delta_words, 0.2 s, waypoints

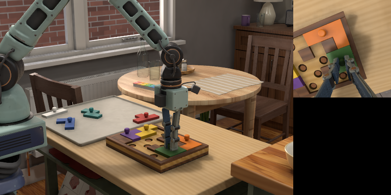R 69 519 1243, 0 100 0, 56 -1 -83, 16. Base. Camera 578, 0 29 96, 100 1 0

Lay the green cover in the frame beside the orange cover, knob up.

R up 1 tipaway 0 open 9 B500500500
